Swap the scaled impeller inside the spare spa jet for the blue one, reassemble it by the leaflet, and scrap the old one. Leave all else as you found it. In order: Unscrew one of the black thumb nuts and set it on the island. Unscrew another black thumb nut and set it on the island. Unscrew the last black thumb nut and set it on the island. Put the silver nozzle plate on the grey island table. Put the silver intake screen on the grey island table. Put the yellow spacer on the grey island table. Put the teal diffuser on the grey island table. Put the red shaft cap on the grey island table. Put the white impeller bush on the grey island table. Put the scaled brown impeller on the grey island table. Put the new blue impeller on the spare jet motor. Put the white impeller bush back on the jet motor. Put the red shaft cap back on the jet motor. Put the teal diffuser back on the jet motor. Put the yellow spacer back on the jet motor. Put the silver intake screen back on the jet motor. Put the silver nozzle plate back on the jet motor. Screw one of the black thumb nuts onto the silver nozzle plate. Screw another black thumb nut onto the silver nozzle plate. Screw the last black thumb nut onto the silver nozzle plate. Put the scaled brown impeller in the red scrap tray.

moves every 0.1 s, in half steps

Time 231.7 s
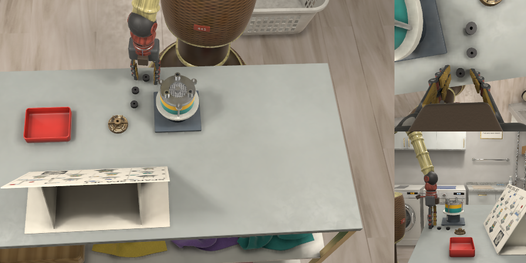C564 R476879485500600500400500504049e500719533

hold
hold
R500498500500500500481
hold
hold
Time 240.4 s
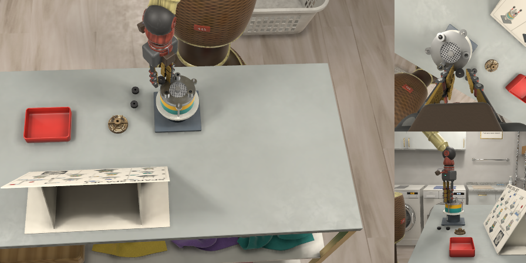C564 R490843460500600500434500425032e514707538

R500496503497380500500
R500496503500380500500
R500498503500382500500
R500498500500382500500
R500498503500382500500
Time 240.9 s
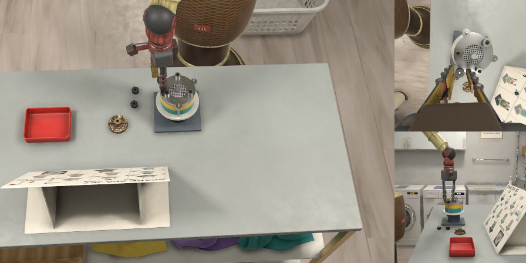C564 R490843460500600500539500408032e514707538

R500496503500382500500
R500496503498390499500
R499496502498430499500
hold
R500498503500496500500
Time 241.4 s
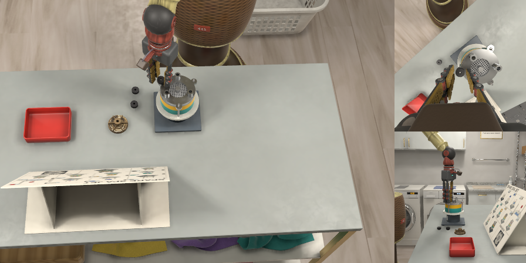C564 R490843460500600500587500450032e514707538

hold
hold
R500496503500502500483
hold
hold
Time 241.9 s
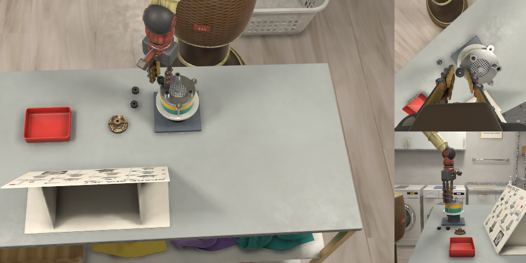C564 R490843460500600500586500450030e514707538

R499498502500510500500
R500498500500552500500
R500498500500594500500
R500498500500614500500
R500498500500620500500
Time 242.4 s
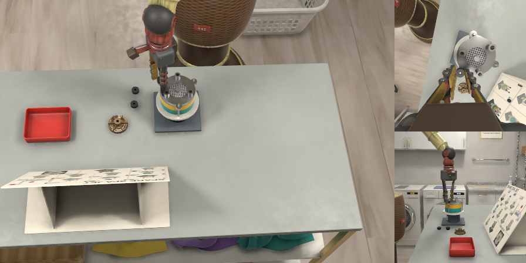C564 R490843460500600500534500406023e514707538

R500498500500620500490
R500498500500620500500
R500498500500620500500
R501498498500620500500
R501498498500620500500
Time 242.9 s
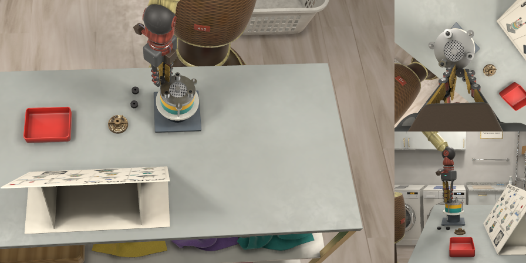C564 R490843460500600500430500429022e514707538

R501498498500620500500
R501498498500620500500
R501498498500620500500
R500498500500620500500
R500498500499620502500
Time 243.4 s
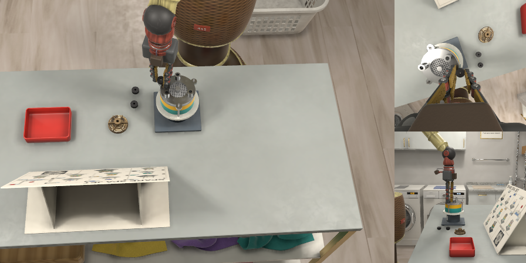C564 R490843460500600500405500533022e514707538

R500498500499620502500
R500498500499620502500
R500498500500620500500
R500498500500620500500
R500498500500620500500
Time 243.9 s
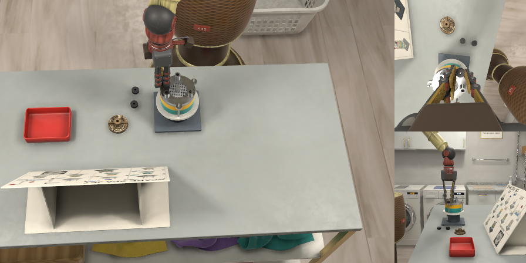C564 R490843460500600500488500599022e514707538

R500498500500620500500
R500498500500620500500
R500498500500620500500
R500498500500620500500
R500498500500620500500
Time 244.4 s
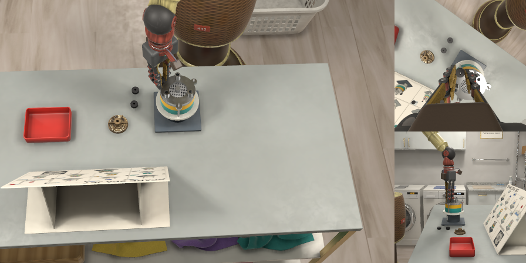C564 R490843460500600500584500554022e514707538

R500498500500620500500
R500498500500612500500
R500498500500570500500
R500498500500526500500
hold
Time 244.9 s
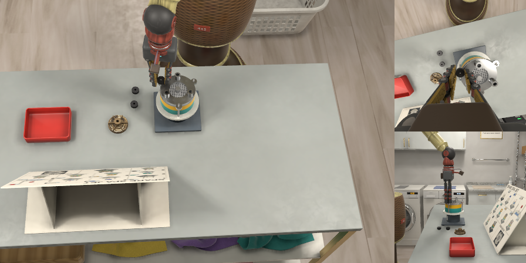C564 R490843460500600500600500491022e514707538

hold
R500498500500498500510
hold
hold
R500498500500490500500
R500498500500448500500
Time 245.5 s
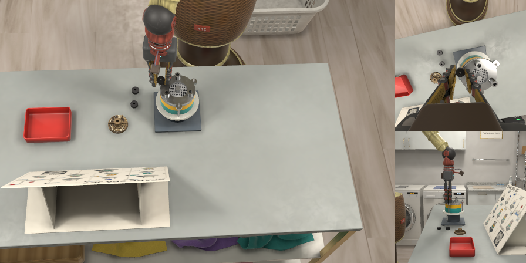C564 R490844460500600500600500495028e514707538

R500496503500406500500
R500496506500386500500
R502496504500382500500
R500496503498380499500
R499496502498380499500
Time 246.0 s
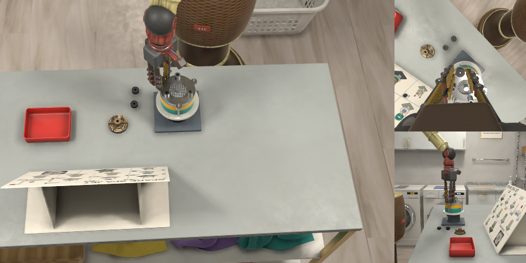C564 R490843460500600500557500582033e514707538

R499498502500382500500
R499498502500382500500
R500498503500382500500
R500496503500382500500
R500496503500380500500
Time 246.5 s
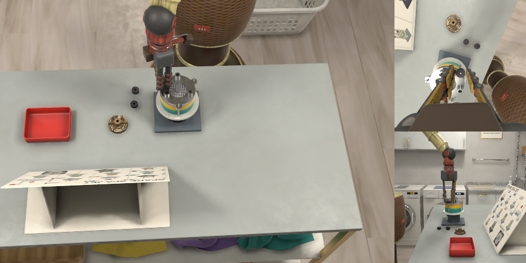C564 R490844460500600500451500587033e514707538

R499496502498380499500
R500498503498382499500
R500498503500382500500
R499496502500382500500
R499496502500382500500
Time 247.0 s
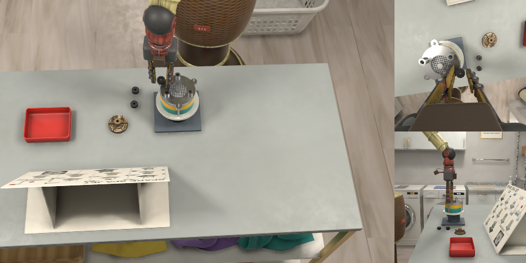C564 R490843460500600500400500494033e514707538

R500498503500380500500
R500498503500380500500
R500496503498382499500
R500496503498382499500
R500498503499382502500
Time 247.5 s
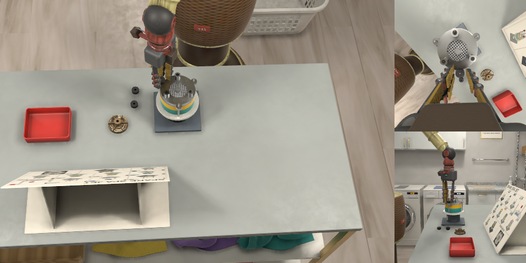C564 R490843460501600500462500407033e514707538

R499498502499382502500
R500496500500382500500
R500496500500380500500
R500498503500380500500
R502498504498390499500
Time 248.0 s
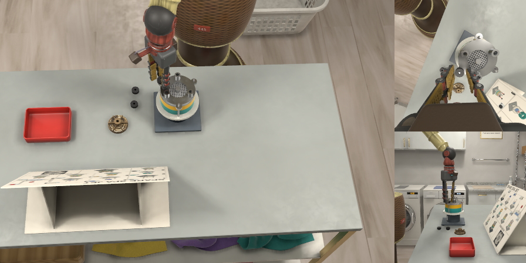C564 R490844460500600500567500426033e514707538

R500496503498432499500
R499496502500476500500
R499496502
hold
R500496503500500500483
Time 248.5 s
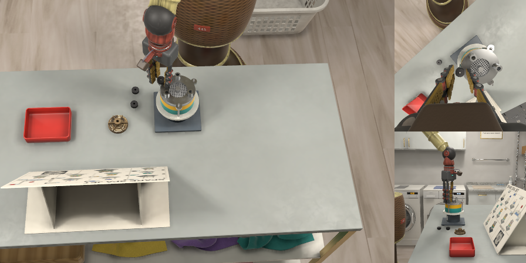C564 R490843460500600500586500450033e514707538

hold
R500498503500502500500
hold
R500498503500510500500
R500496503500550500500
R500496503500594500500
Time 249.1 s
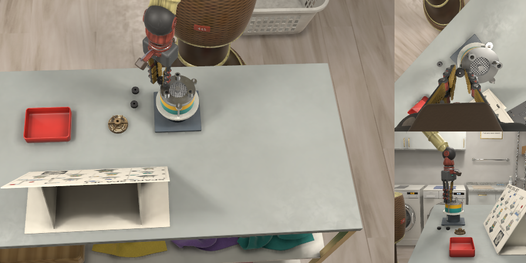C564 R490844460500600500577500436023e514707538

R500496503500616500500
R500496503500618500500
R502496501500618500500
R502496501500620500500
R502496501500620500500
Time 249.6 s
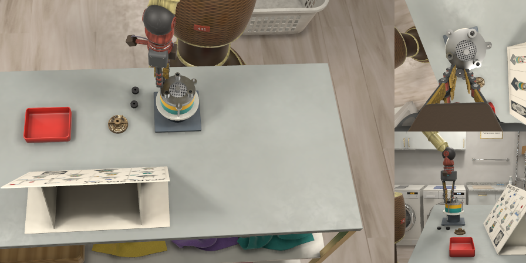C564 R490844460500600500477500403022e514707538

R502496501500618500500
R503496500500618500500
R503496500500618500500
R503496500500618500500
R501496498500620500500
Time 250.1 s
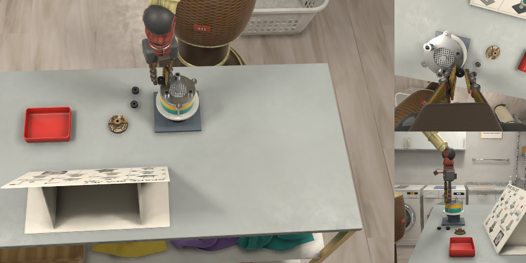C564 R490844460500600500403500477022e514707538

R501496498500620500500
R501496498499618502500
R501496498499618502500
R501496498499618502500
R500496497499618502500
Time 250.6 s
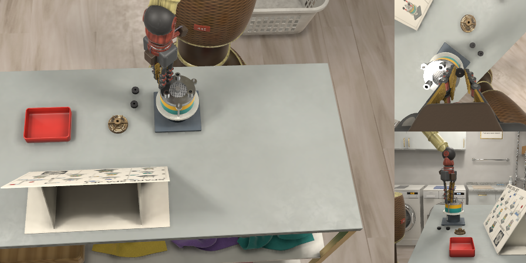C564 R490844461500600501437500578022e514707538

R500496497499620502500
R500496497499620502500
R498496499499618502500
R498496499499618502500
R498496499499618502500
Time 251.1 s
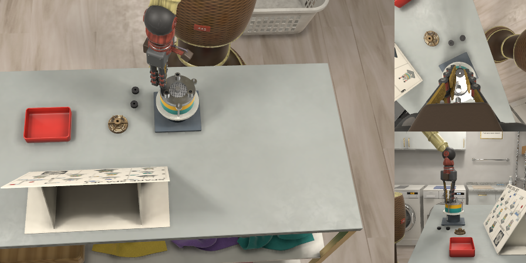C564 R490844460500600501543500590022e514707538

R498496499499618502500
R498496499499620502500
R498496499499620502500
R497496500499610502500
R499496502499568502500
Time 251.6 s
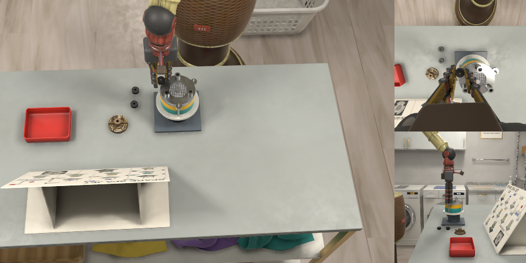C564 R490844460500600500600500503022e514707538

R499496502499524502500
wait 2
R499496502500500500510
hold
R499496502499498502500
R499496502499490502500
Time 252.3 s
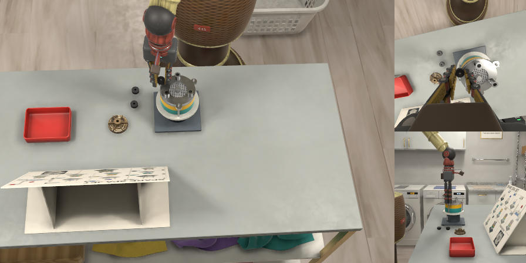C564 R490844460500600500600500493022e514707538

R499496502500450500500
R499496502500406500500
R499496502500384500500
R499496502500380500500
R500498503498380499500
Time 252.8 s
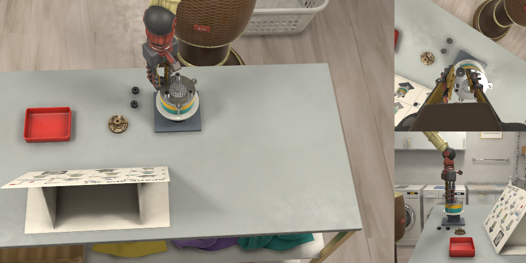C564 R490844460500600500574500568032e514707538

R500498503498380499500
R500498503500382500500
R500496503500382500500
R500498503500382500500
R499498502500382500500
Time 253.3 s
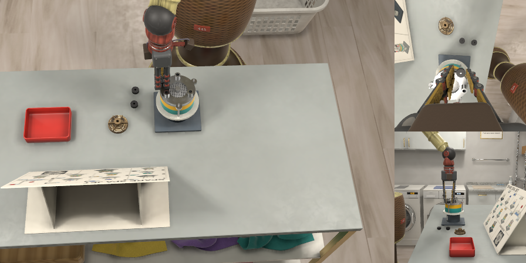C564 R490844460500600500471500596032e514707538

R500498503500380500500
R500496503500380500500
R500496503500382500500
R499496502500382500500
R499498502500382500500
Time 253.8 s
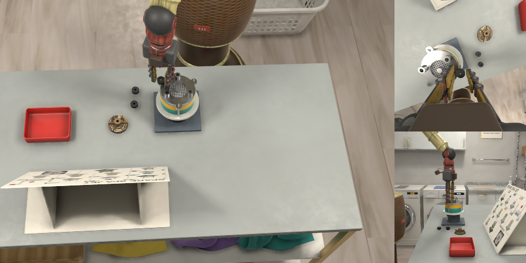C564 R490844460500600500401500515032e514707538

R500498503498382499500
R500496503498382499500
R500496503500382500500
R499496502500380500500
R499498502500380500500
